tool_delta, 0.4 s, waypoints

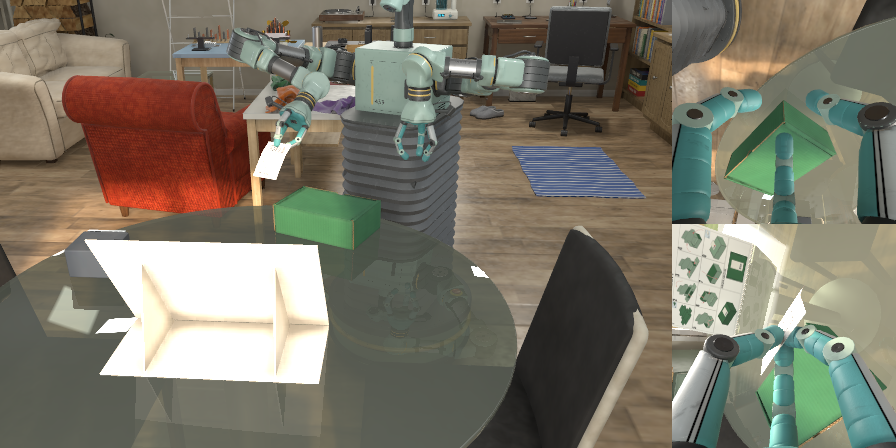R -168 539 1724, -42 53 -73, 27 85 46, 0, tips 0 -8 146, 5 4 146, -6 4 146. L 210 554 1671, -1 100 -4, 66 -2 -75, 44, tips 0 30 147, 26 -15 147, -26 -15 146. Base. Camera 762, -1 41 91, 100 2 0

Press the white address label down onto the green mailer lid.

R371534497500499500500t500509495i488493493m512493493 L413497528495488508501i500500500m500500500 B500500500
